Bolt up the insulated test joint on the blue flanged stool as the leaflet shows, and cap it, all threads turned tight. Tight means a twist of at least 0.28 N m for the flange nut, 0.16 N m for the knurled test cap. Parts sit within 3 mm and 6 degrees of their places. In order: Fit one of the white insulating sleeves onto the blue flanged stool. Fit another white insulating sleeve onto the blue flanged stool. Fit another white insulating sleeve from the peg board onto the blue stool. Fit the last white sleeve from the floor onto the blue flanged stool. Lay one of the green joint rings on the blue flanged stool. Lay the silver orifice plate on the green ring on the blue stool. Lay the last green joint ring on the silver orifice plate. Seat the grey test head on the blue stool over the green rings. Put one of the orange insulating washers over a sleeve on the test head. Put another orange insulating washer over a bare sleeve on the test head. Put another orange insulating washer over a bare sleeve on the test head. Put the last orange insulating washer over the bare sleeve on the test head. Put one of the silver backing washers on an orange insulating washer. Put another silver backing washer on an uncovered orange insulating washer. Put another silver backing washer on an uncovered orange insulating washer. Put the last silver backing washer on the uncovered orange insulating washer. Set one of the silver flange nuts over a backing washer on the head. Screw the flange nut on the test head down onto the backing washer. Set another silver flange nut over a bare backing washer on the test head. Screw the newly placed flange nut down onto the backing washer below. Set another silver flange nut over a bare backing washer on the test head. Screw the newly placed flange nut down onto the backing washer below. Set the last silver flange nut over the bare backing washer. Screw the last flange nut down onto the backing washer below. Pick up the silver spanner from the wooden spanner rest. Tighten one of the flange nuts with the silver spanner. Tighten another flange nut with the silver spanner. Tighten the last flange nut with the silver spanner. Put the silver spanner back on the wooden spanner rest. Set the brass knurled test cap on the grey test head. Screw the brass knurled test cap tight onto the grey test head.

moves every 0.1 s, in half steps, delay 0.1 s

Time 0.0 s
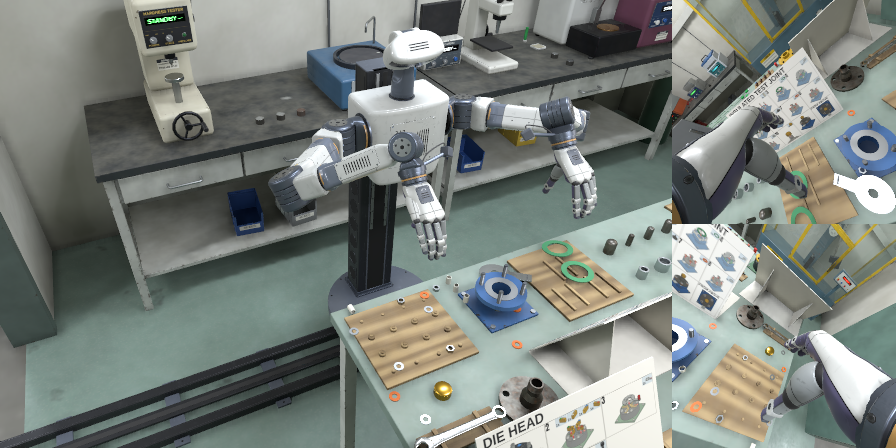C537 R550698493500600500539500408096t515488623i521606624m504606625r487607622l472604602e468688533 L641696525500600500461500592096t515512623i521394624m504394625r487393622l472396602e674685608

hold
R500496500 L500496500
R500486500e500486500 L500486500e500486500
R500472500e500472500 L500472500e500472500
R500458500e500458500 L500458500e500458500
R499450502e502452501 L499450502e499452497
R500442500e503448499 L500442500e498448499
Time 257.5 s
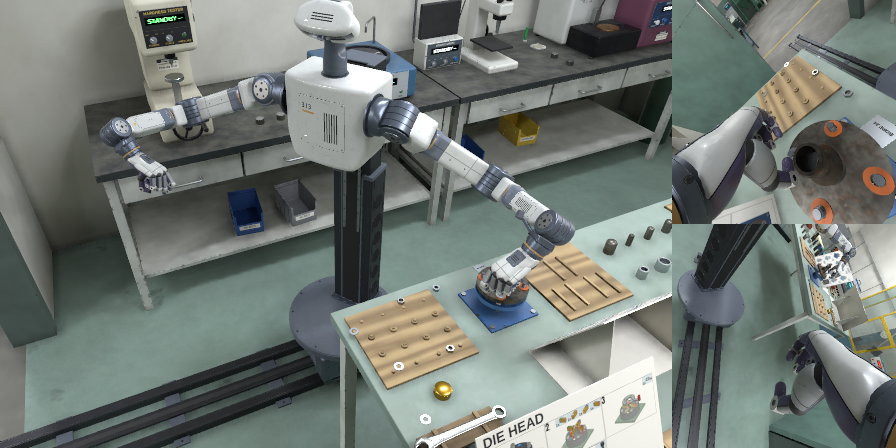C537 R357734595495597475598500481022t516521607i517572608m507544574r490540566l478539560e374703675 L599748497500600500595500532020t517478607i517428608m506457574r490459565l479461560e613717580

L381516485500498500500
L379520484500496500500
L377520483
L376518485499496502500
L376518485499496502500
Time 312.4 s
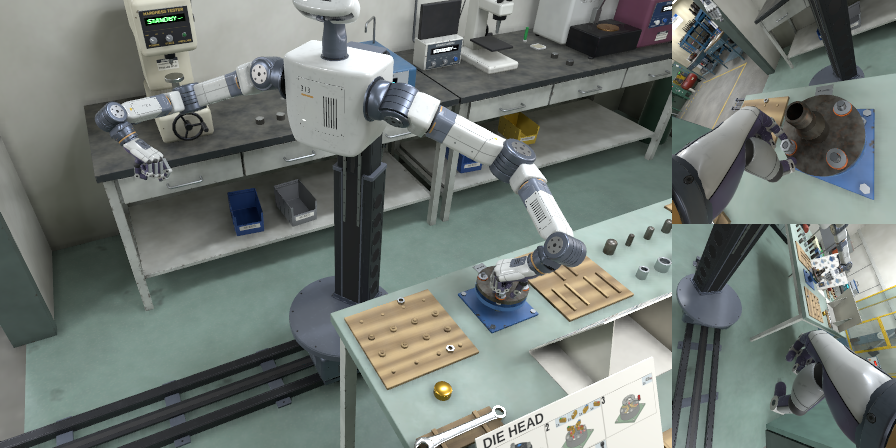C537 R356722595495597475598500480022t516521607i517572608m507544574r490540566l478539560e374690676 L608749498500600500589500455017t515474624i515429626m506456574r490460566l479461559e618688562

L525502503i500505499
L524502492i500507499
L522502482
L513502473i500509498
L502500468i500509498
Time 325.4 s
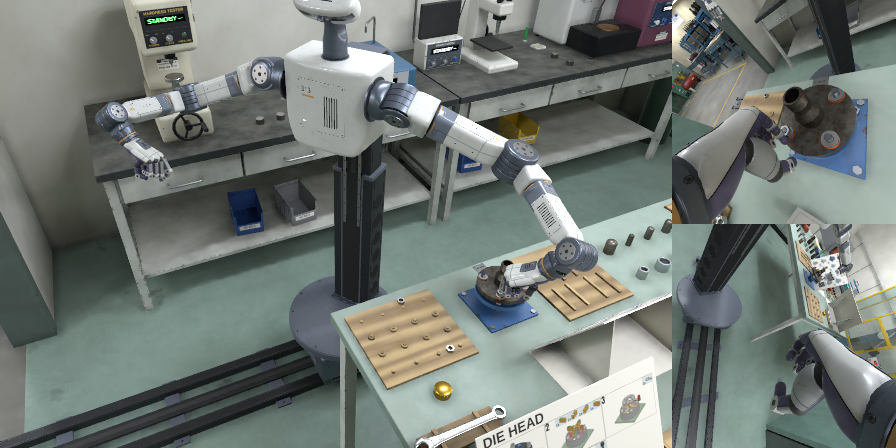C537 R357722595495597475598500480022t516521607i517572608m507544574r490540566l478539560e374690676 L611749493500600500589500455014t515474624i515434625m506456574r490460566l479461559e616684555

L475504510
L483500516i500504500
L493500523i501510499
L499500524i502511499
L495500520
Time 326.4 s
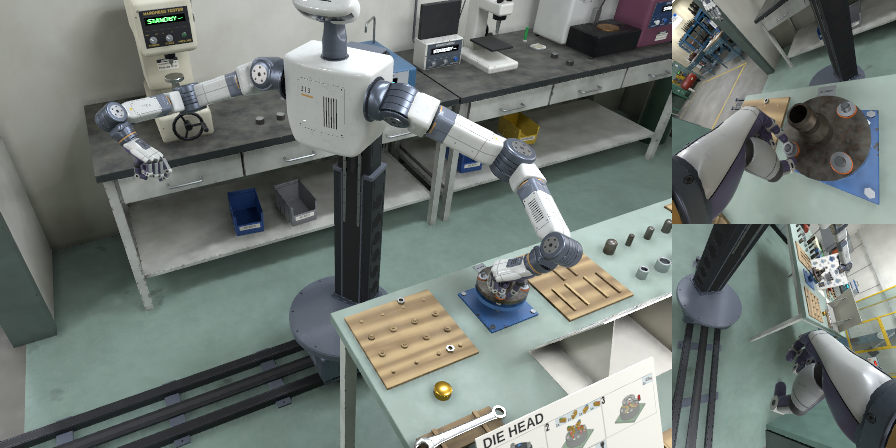C537 R356722595495597475598500481022t516521607i517572608m507544574r490540566l478539560e374690676 L605749498500600500589500455015t515474624i515432625m506457574r490460566l479461559e618688562

hold
hold
L504502502
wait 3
L508500497
L515500496
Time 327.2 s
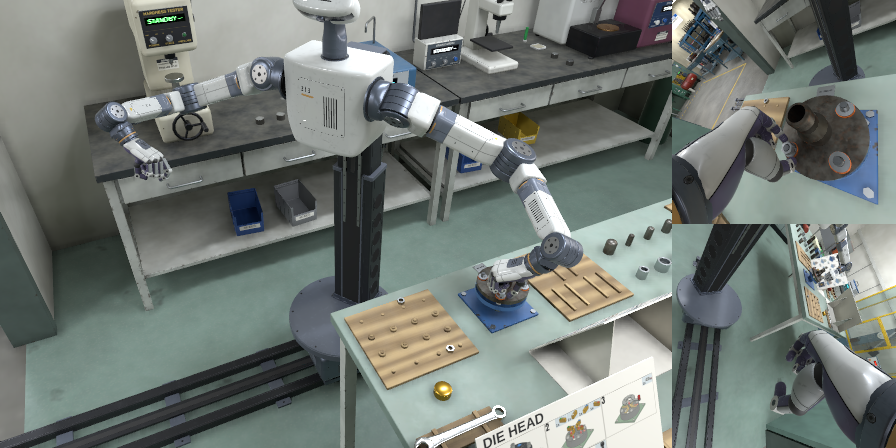C537 R356722595495597475598500481022t516521607i517572608m507544574r490540566l478539560e374690676 L606750498500600500589500455015t515474624i515432625m506457574r490460566l479461559e618688562

L520500501
L519500507
L521500508
L523502502i500506499
L523502493i501508499
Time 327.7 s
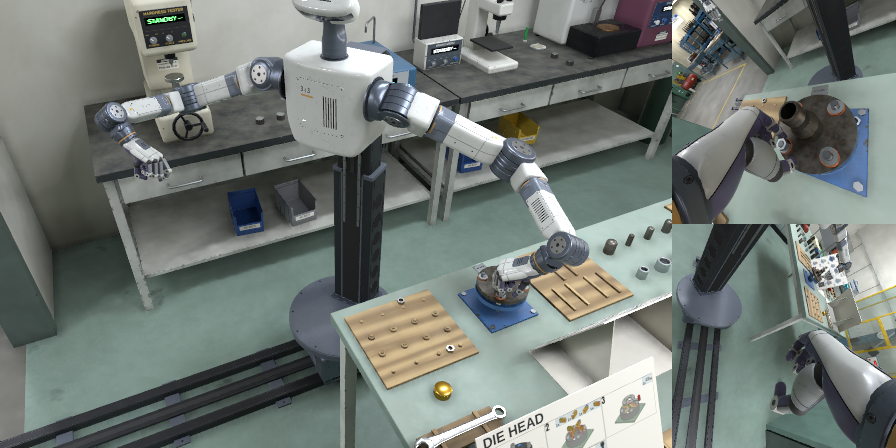C537 R356722595495597475598500480022t516521607i517572608m507544574r490540566l478539560e374690676 L610749499500600500589500455018t515474624i514425626m506456574r490460566l479461559e618687562

L520502485i501511499
L512500475i501513498
L506502469i500516497
L496502467i500520497
L488500465i499523496
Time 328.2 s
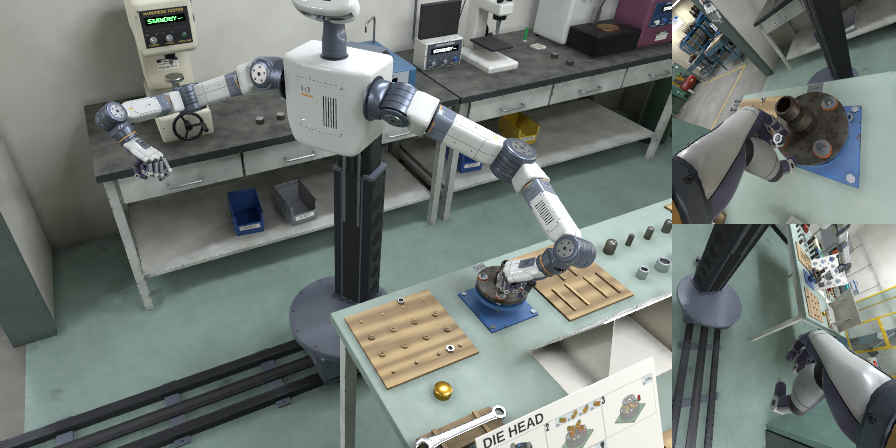C537 R356722596495597475598500481022t516521607i517572608m507544574r490540566l478539560e374690675 L612749498500600502589501454021t515474624i518420627m506456574r490460566l479461559e617686557

L481502466i498525495e498492486
L476502471i497527494
L475500477i497528493
L486502491i500531493
L499504515i502520494
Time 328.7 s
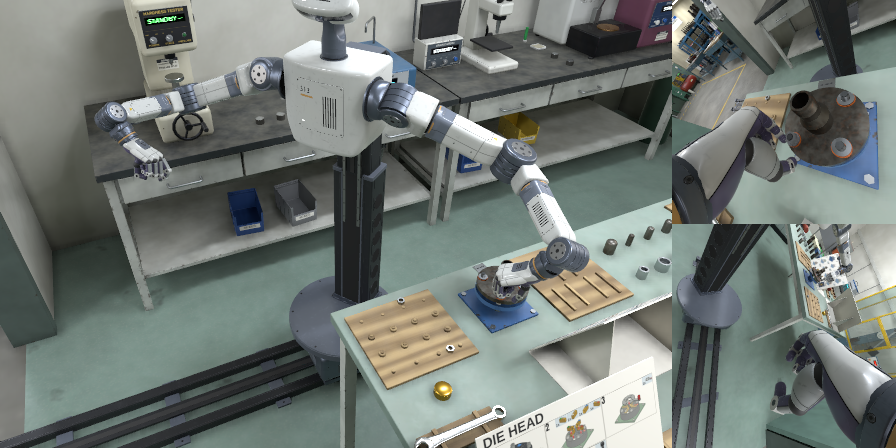C537 R356722595495597476598500480022t516521607i517572608m507544574r490540566l478539560e374690676 L607750494500600500589500454009t515474624i517444622m506456574r490460566l479461559e617686557

L506500529i500507497
L511498532i499499500
L514500527i496490504
L515502514i495485506
L518504504i495482506
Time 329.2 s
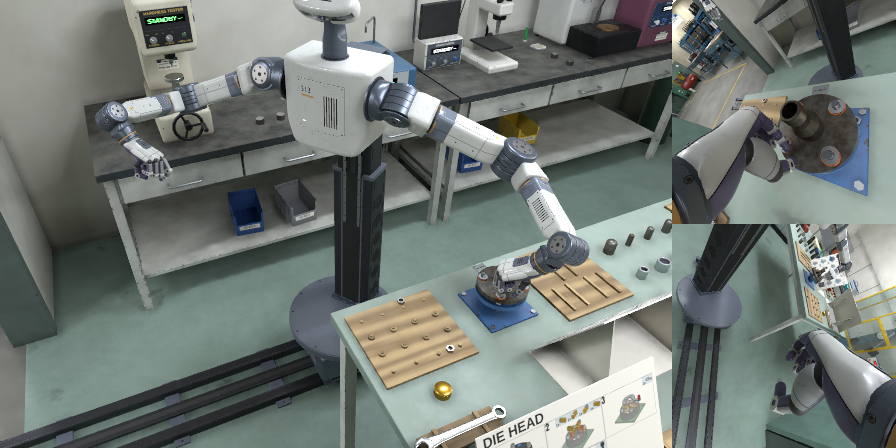C537 R356722595495597475598500481022t516521607i517572608m507544574r490540566l478539560e374690675 L610749499500600500589500455005t515474624i518451620m506456574r490460566l479461559e618687562

L519504493i494480505
L514502485i494481504
L506502478i495484502
L497502474i495487501
L487502472i495487501
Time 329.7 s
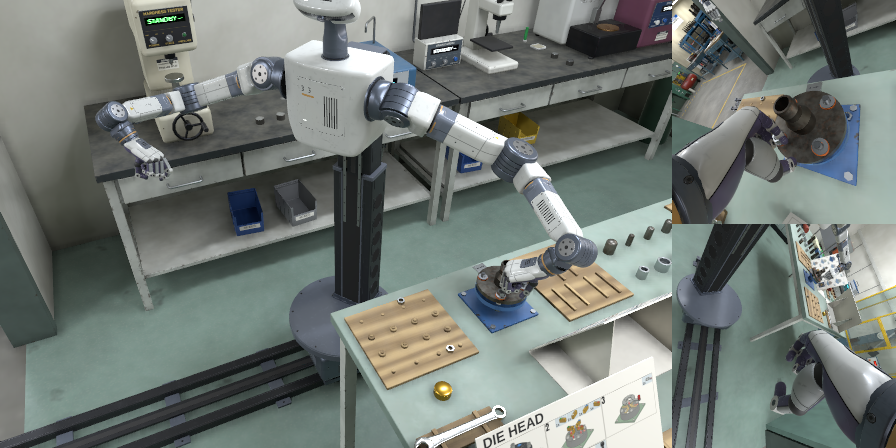C537 R357722595495597475598500481022t516521607i517572608m507544574r490540566l478539560e374690675 L614749498500600500589500455013t515474624i515436625m506456574r490460566l479461559e618686559

L478502472i495486502
L472502484i495484502
L470502497i495483502
L474504512i496485501
L484502519e507502519
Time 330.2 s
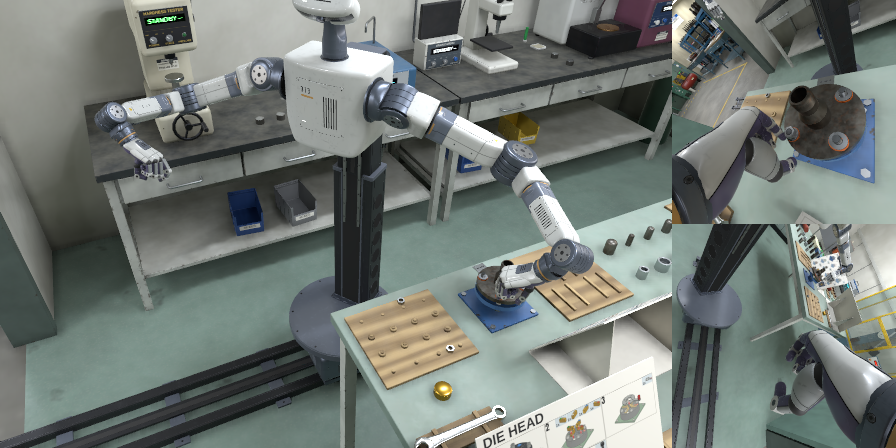C537 R356722595495597476598500480022t516521607i517572608m507544574r490540566l478539560e374690676 L608749493500600500589500455020t515474624i513421627m506456574r490460566l479461559e616686556

L494502522i501507499
L499500521i502511499
L495500520i502510499
L489498514i501507499
Li501506499
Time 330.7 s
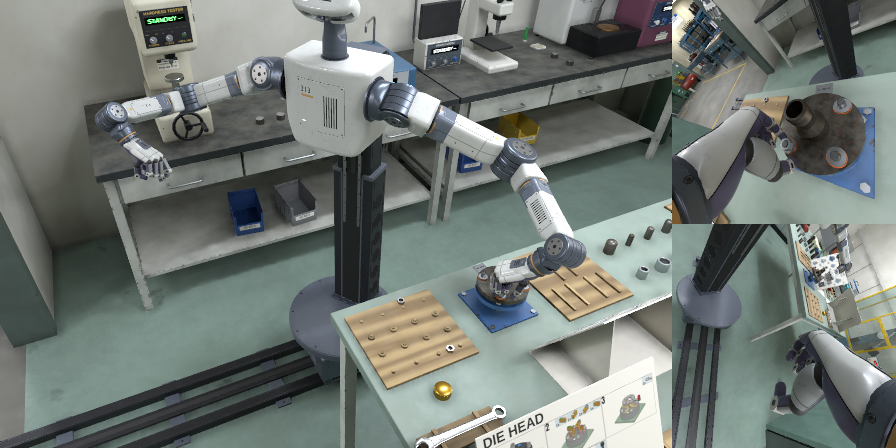C537 R356722595495597475598500480022t516521607i517572608m507544574r490540566l478539560e374690676 L606750498500600500589500455016t515474624i515430626m506457574r490460566l479461559e618687562

L495500502
Li500501500
Li500499500
hold
hold
L499502502500472500500
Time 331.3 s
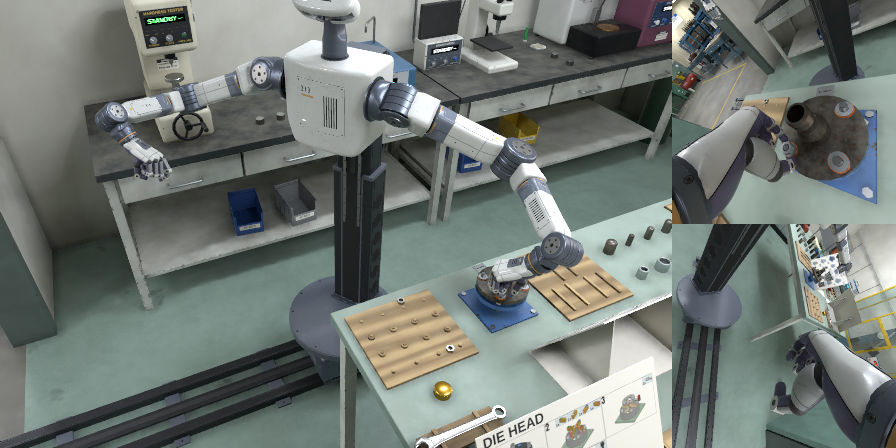C537 R356722595495597475598500481022t516521607i517572608m507544574r490540566l478539560e374690676 L606750499500600500589500455015t515474624i515432625m506456574r490460566l479461559e618687562

L497506501500442500500
L498506504500424500500
L500500500500428500500t500496500i499504500e501528563
L502500501500454500500
L500500500500480500500t500496500i500504500
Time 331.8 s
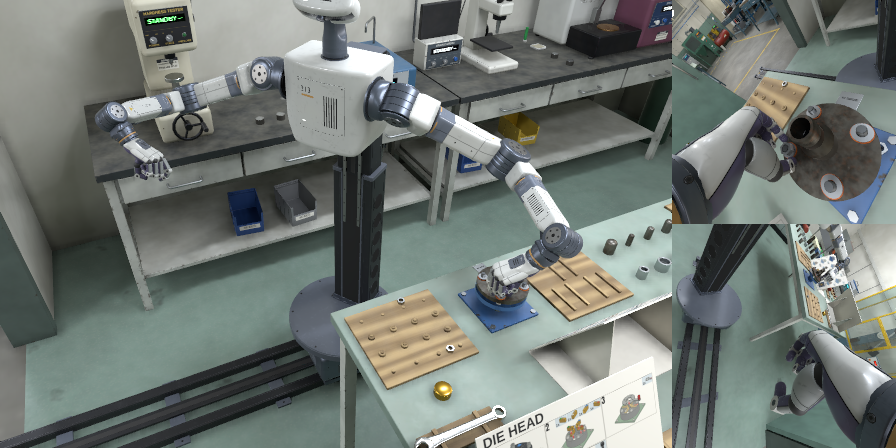C537 R357722595495597475598500481022t516521607i517572608m507544574r490540566l478539560e374690676 L605750499500600500600500502012t515472624i515434625m506456574r490460566l479461559e618694575

Lt500496500i501505500
hold
Lt500501500i500501500
L500500500500502500500t501494498i501506498m500500499r500500499
L500502500500514500500t501492498i501508498m500500498r500500498l500500499
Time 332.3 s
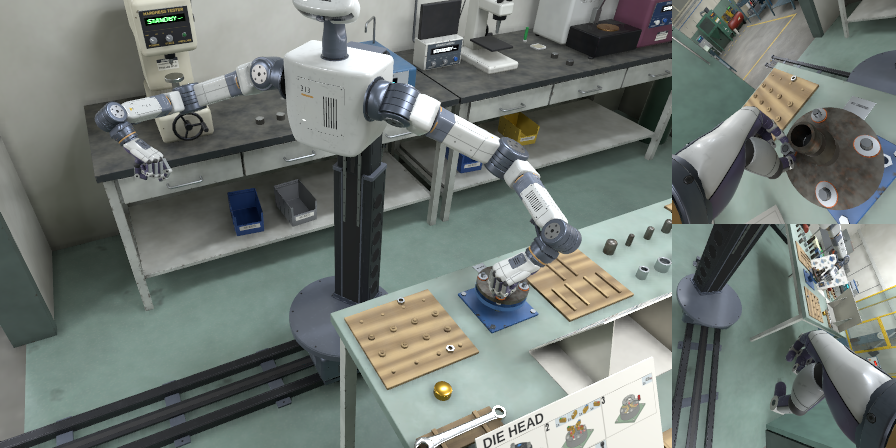C537 R356722595495597475598500481022t516521607i517572608m507544574r490540566l478539560e374690676 L605750499500600500600500506008t515470624i515436626m506456574r490460566l479461559e618694575

L501502498500526500500i501508498
L501500498500534500500t500492498i501509497m500500498r500500498l500500498
L500500500500536500500t499491498i501510497m500500498
L500502500500536500500t499490498i501511497m500500498r500500498
L500500500500534500500t500489497i502512497
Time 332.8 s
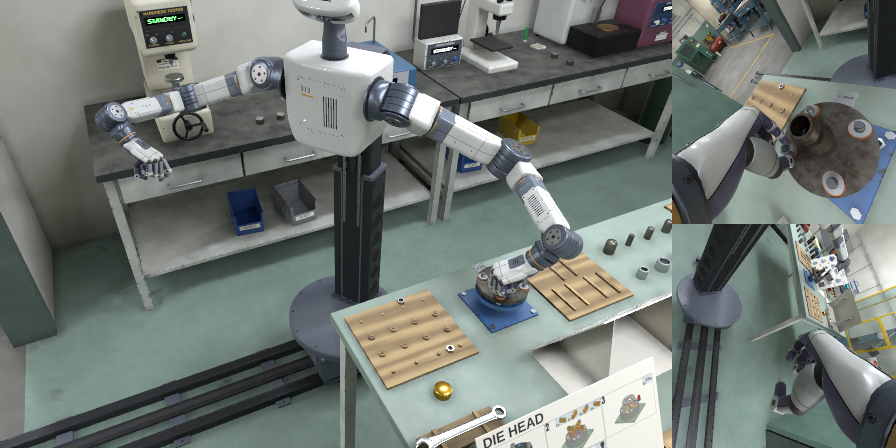C537 R356722595495597475598500481022t516521607i517572608m507544574r490540566l478539560e374690676 L605750499500600500598500482006t516468624i515438625m506456571r490460563l478460557e618692570

L500500500500534500500t500488496i502513496m500500499l501500499
L500502500500536500500t500486496i502515495m500500499r500499499
L501502498500536500500t501485495i503516494e500478469
L500502500500536500500t501484495i503517494m500500499
L500500500500536500500t500483495i503518494m500500499r500500499l500500499
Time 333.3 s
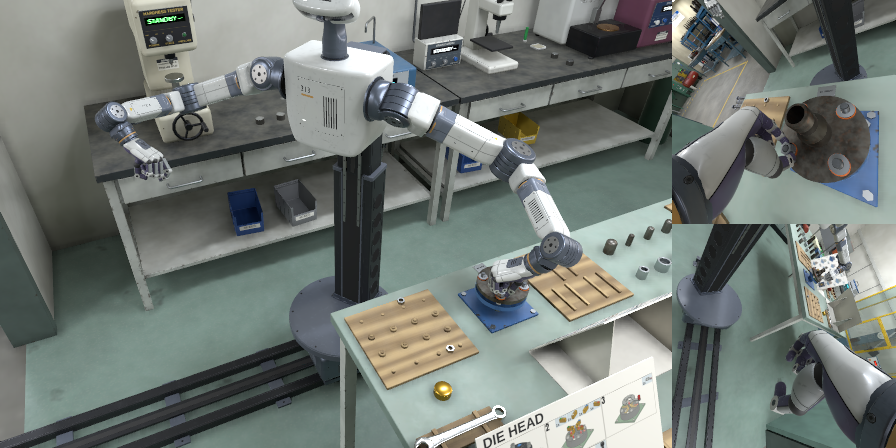C537 R356722595495597475598500481022t516521607i517572608m507544574r490540566l478539560e374690675 L605750499500600500589500454005t516468624i515438625m506456570r490459562l479460556e618688563

L500500500502536501500t500482494i503519493m500500499
L501502498502534501500t501480493m500500499
L500502500500532500500t501479493i504521492m500500499l500499499
L500500500500522500500
Lt501478492i504523491m500500499r500499499
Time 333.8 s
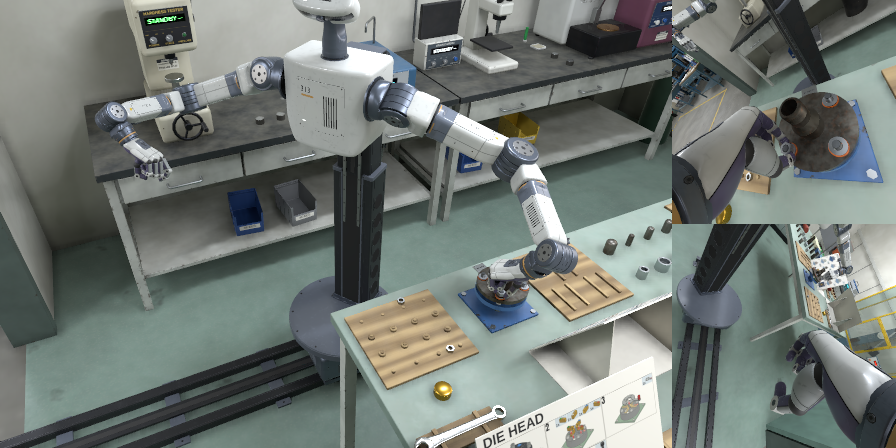C537 R356722595495597475598500481022t516521607i517572608m507544574r490540566l478539560e374690675 L605750499500600500572500431005t515467624i516439625m507456569r490459561l479460555e617684556

Lt502476491i503523490m500500499
Lt502482494i501518493
Lt502494499i499507498
Lt502502500i498498500m500500501r500501501
Lt503503500i500496500
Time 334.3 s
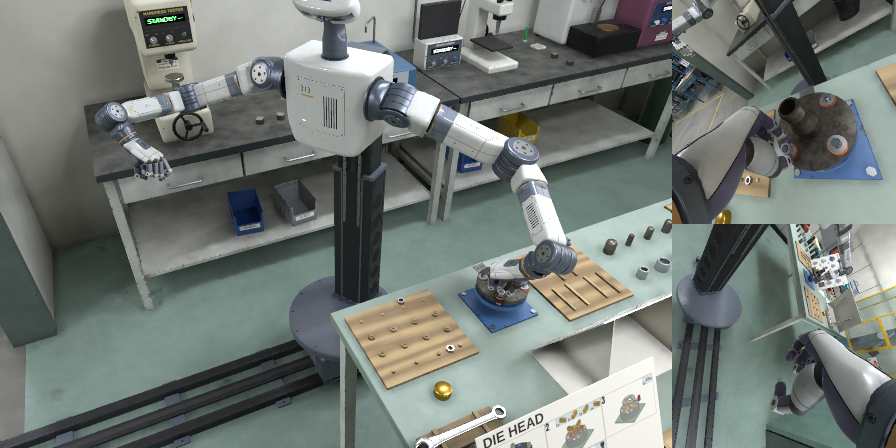C537 R357722595495597475598500481022t516521607i517572608m507544574r490540566l478539560e374690675 L605750499500600500571501429006t512468624i518438626m507456568r490459560l478459554e617684556

Lt503505500i500495500
Lt502506500i498494500m500500503r500500502l500500502
Li498497500m500501504
Lt500502500m500500504r500500502
Li499500500r500500502l500500502
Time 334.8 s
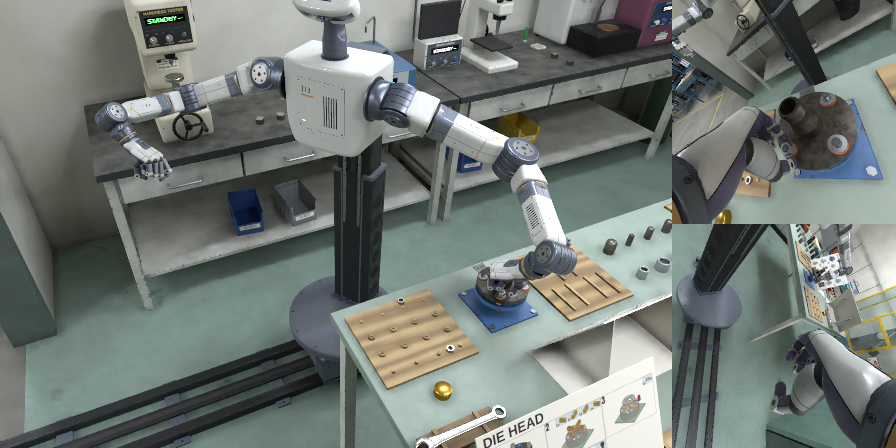C537 R357722595495597475598500481022t516521607i517572608m507544574r490540566l478539560e374690676 L605750499500600500571501429015t515475624i516432626m507457572r490459563l478459556e617684556

Lm500500502r500500502
Lr500500502
Lr500500502l500501501
hold
Ll501501501
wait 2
L500502500500462500500
L500502500500424500500e508532553
L501502503500402500500
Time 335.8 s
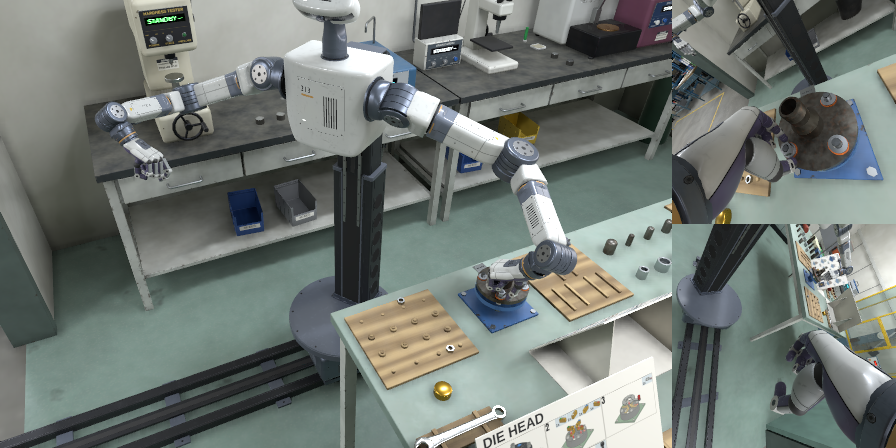C537 R356722595495597475598500480022t516521607i517572608m507544574r490540566l478539560e374690676 L605750499500600500581500441015t515475624i515432626m507457574r490459566l479461559e618687560

L502498501498408499500t500495500i500506500
L502498501500438500500
L500498500500472500500i500506500
Lt500496500i500501499
Lt500496500
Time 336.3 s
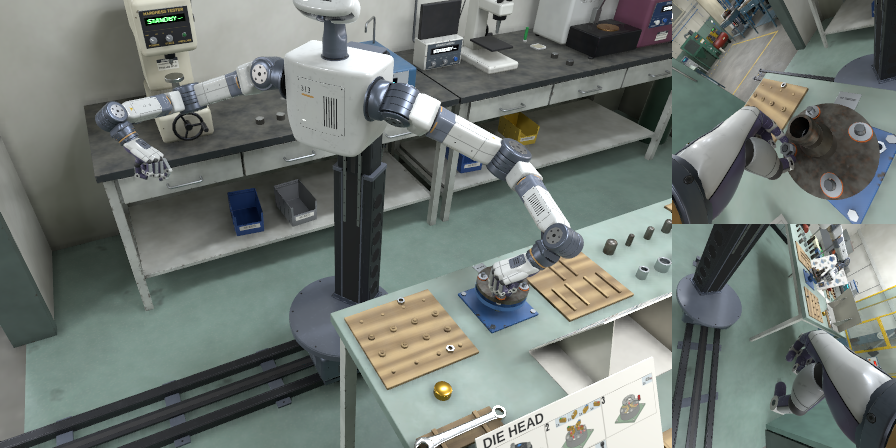C537 R357722595495597475598500480022t516521607i517572608m507544574r490540566l478539560e374690676 L605750499500600500599500490009t515470624i515436626m507457574r490459566l479461559e618693571

Lt500494498i501510497
Lt502478491i504527490m500500497r500500498l500500498
Lt504464482i508539480r500500497
L500502500500502500500t507460478i504542474m500500497l501500497
L502500501500514500500t513462479i498537476m500500497r500500497
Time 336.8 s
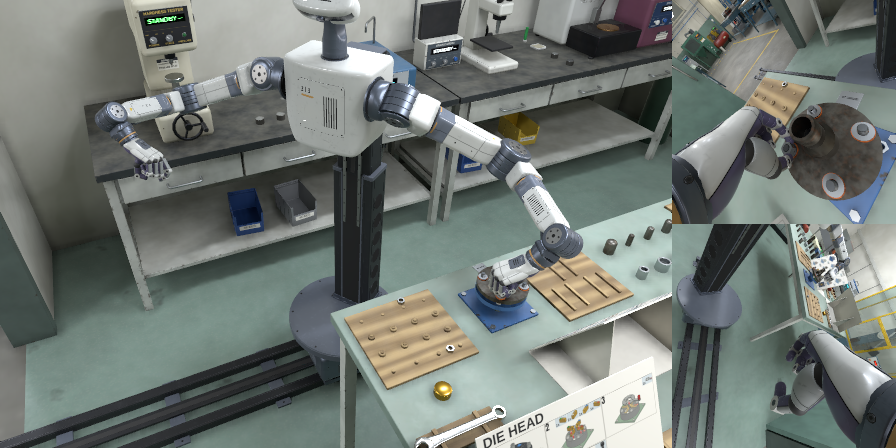C537 R356722595495597475598500480022t516521607i517572608m507544574r490540566l478539560e374690676 L605750499500600500599500490001t509465622i525443625m507456572r490459564l479461558e618693571

L500500496498526499500t518462479i505539475m500500497r500500497l501499498
L499500493498534499500t519461478m500500497l500500498
L501500494498534499500m500500497r499500497l500500498e501478470
L500500496500536500500
L500502496500536500500t514460477i508539476m500500497r500499497l500499498
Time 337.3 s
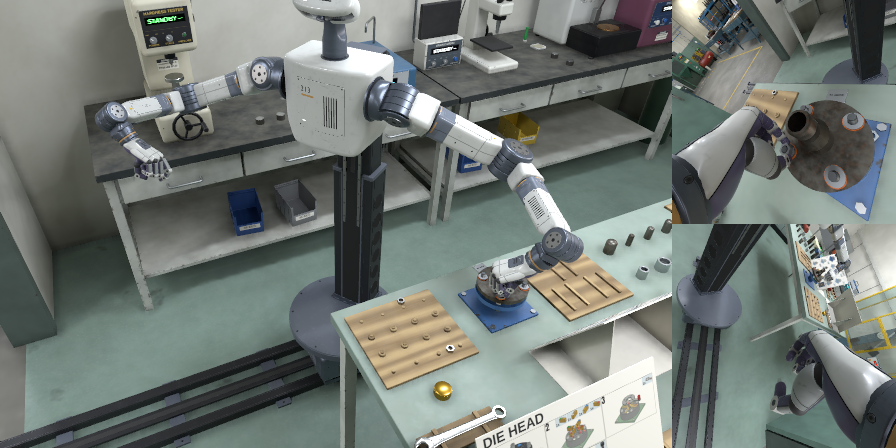C537 R356722595495597475598500481022t516521607i517572608m507544574r490540566l478539560e374690676 L605750499500600500595500468003t512466623i516440625m507456567r490460560l479460554e618689565

L499502497500536500500
L500502500500534500500
L502502501500536500500t506461478m500499498r500499498l500499499
L501502503500536500500
L501502503501536498500e499478479
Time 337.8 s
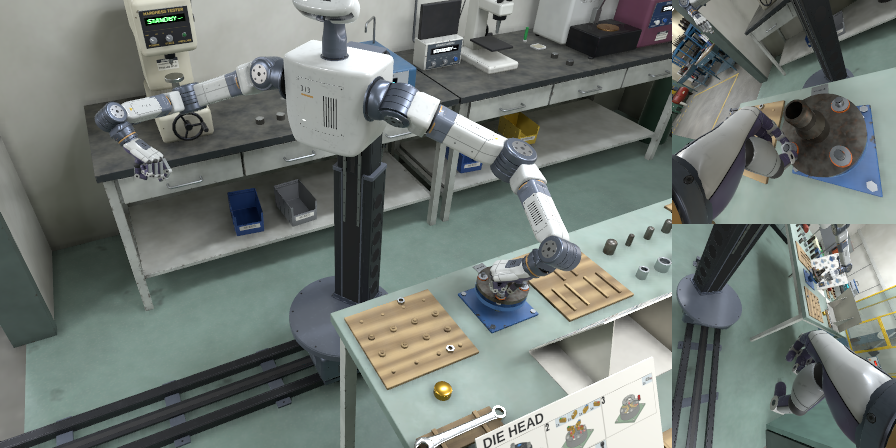C537 R356722595495597475598500480022t516521607i517572608m507544574r490540566l478539560e374690676 L605750498499600500581501441003t521466623i515439625m507456563r490458557l479459552e617685558

L503500504501534498500t501462479r499499499e501468474
L503500504500534500500e502460472
L504500502500532500500
L504500502500522500500
Lt499462479i509541475
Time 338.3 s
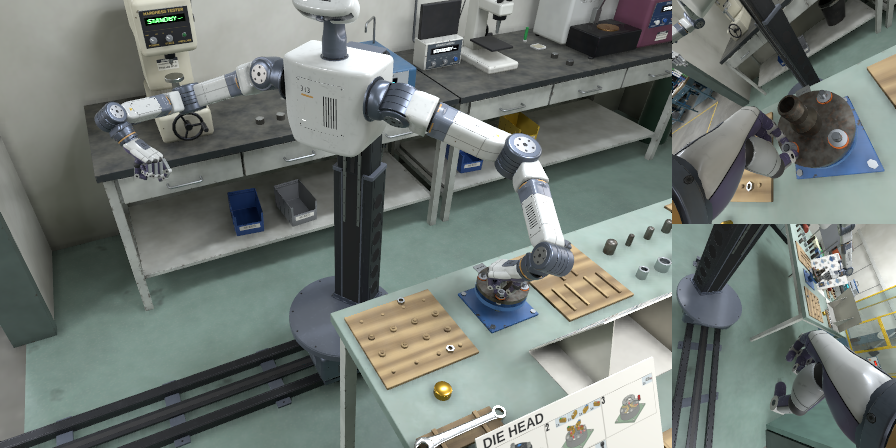C537 R356722595495597475598500480022t516521607i517572608m507544574r490540566l478539560e374690676 L605750499500600500561500421003t522466623i515439625m507455563r490457556l478458551e617678552

hold
Lt499471487i507533484
Lt500489496i502512496
Lt502501500i500499500
Lt502503500i500497500
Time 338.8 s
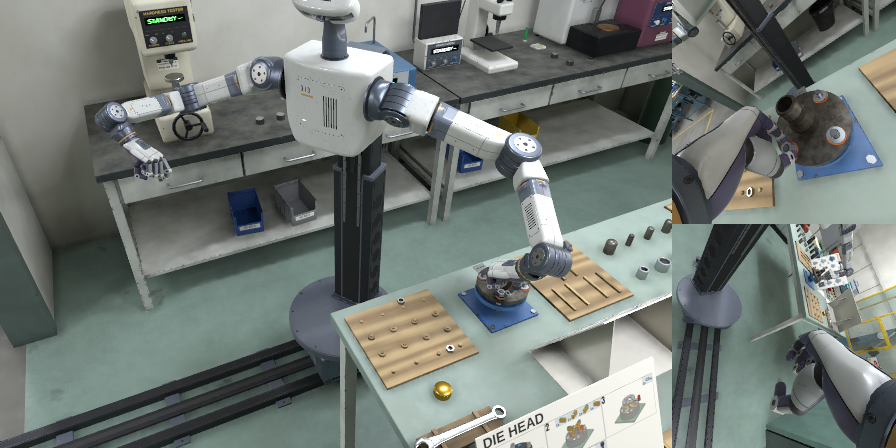C537 R356722595495597475598500481022t516521607i517572608m507544574r490540566l478539560e374690676 L605750499499600500559500419004t520466623i515439625m507455563r490457556l478458551e617678552

Lt502504500i500496500
L502502501t497507500i500495499m500501505r500500503l500501502
Lt495506501i500495500m500501504r500501504l500502505
Lt495503501i500498500m500500506r500502507l500501504
Lt497501501m499500506r500501504
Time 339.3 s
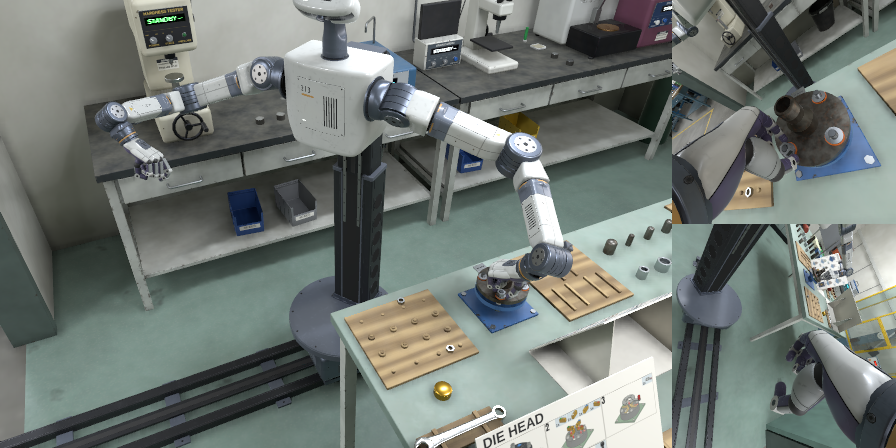C537 R357722595495597475598500481022t516521607i517572608m507544574r490540566l478539560e374690676 L606750499500600500559500420015t518474624i515431625m507456567r490458560l478460555e617678552

Lt498500500m499500506r500499503l501500502
Li500501500m500500502r500500502
Lt499500500m500500502r500500502l500500502
Ll500500502
Lr500500501
Lr500501501
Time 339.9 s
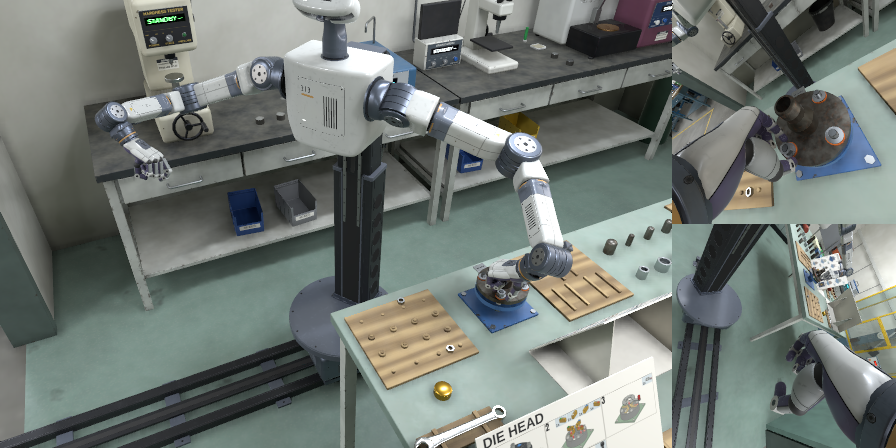C537 R356722595495597475598500481022t516521607i517572608m507544574r490540566l478539560e374690676 L605750499500600500559500420015t515475624i515432625m506457574r490459565l478460559e617678552

Ll501501501
L500500500500478500500r500501501
L500500500500438500500
L499502502500402500500e514544569
L501500503500388500500
L501500503500386500500
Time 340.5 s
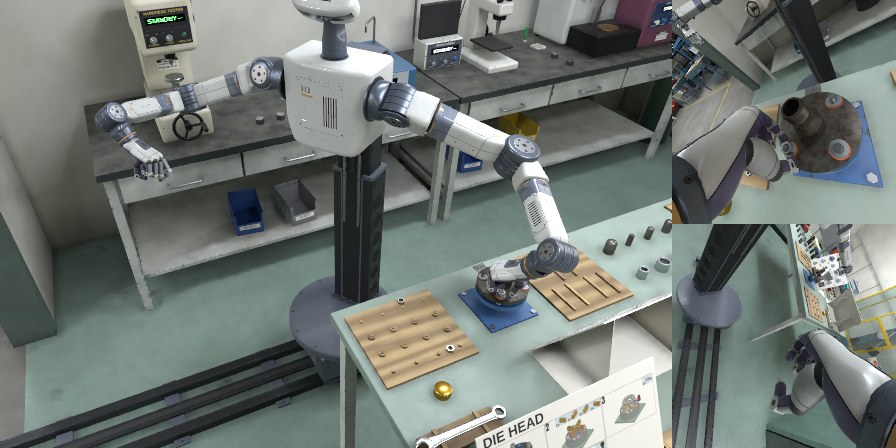C537 R356722595495597475598500481022t516521607i517572608m507544574r490540566l478539560e374690676 L605750499500600500589500453015t515474624i515432625m506457574r490460566l479461560e619685563

L500500500500386500500e504546606
L500498500500408500500t500495500i500504500
L500498500500450500500
Lt500495500i500505500
Lt499496500i500505500
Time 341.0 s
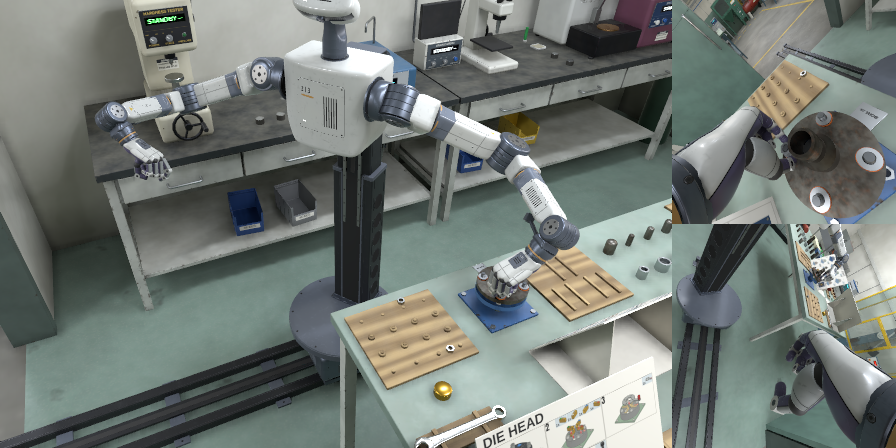C537 R356722595495597475598500480022t516521607i517572608m507544574r490540566l478539560e374690676 L605750499500600500598500522009t516470624i516435625m506457574r490460566l479461560e620692579

Lt499496500i500505500
Lt500493498i501507498r500500499
L500502500500508500500m500500499l500500499
L500502500500520500500t500490497i501509497m500500498r500499498l500499498
L500502500500530500500t500490498i501510498r500499498
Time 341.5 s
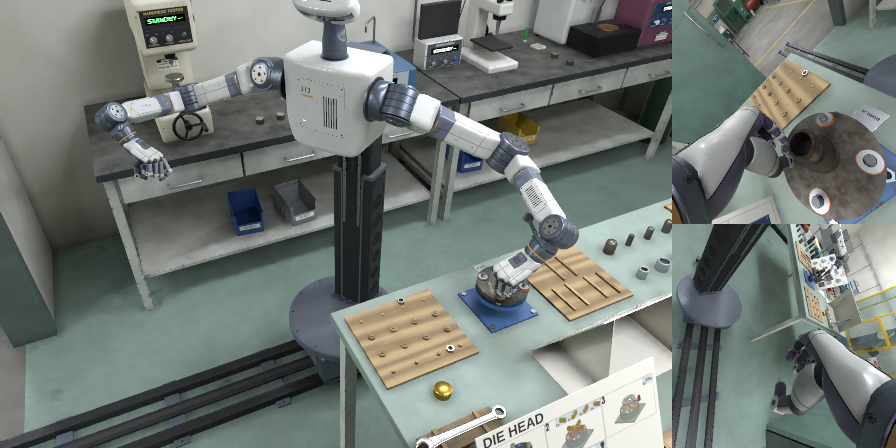C537 R356722595495597475598500481022t516521607i517572608m507544574r490540566l478539560e374690676 L605750499500600500598500521006t515469624i516438625m506457574r490460566l479461559e620692579

L500500500500534500500t501488497i502510497m500500498r500499498l500500498
L500502500500536500500i502512497m500500498r500500498
L500502500500536500500t501487496i502513496
L500502500500536500500t501485496i502513496l501499499
L500502500500536500500t500484495i502515495m500500499r500500499e500480467
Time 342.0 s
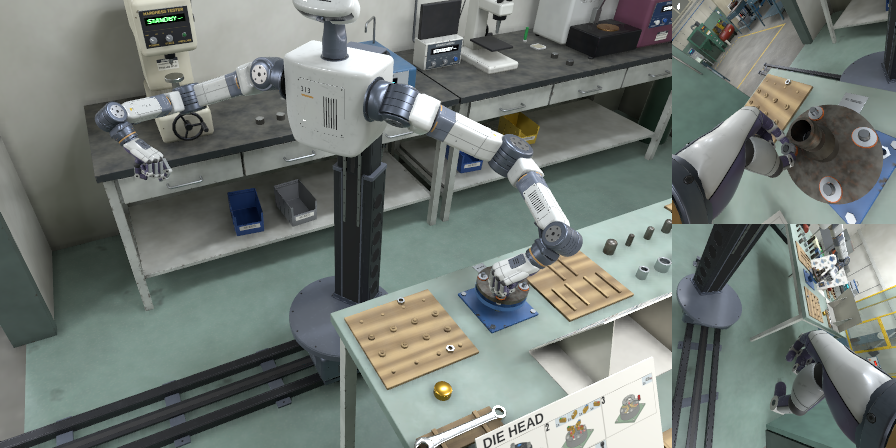C537 R356722595495597475598500481022t516521607i517572608m507544574r490540566l478539560e374690675 L605750499500600500599500490005t516468625i515438626m506456571r490459562l478461557e620689570

L500502500500536500500
L500502500500534500500t501482494i503517494m500500498l500500499
L500502500500534500500
L500502500500536500500t501480493i503519493r500499499
L500502500501536498500
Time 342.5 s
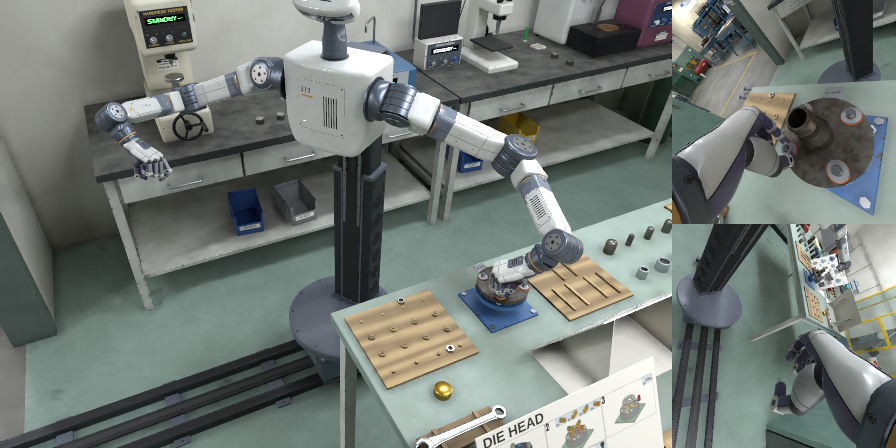C537 R356722595495597475598500481022t516521607i517572608m507544574r490540566l478539560e374690675 L605750499500600499592500461005t516467625i515439625m506456569r490459562l479460555e619685563

L500502500503536499500t501478492i504521492
L500502500502528501500
Lt501476491i504523491m500500499r500500499l500500499
Lt501475490i503524490
Lt502474490i504525490m500500499
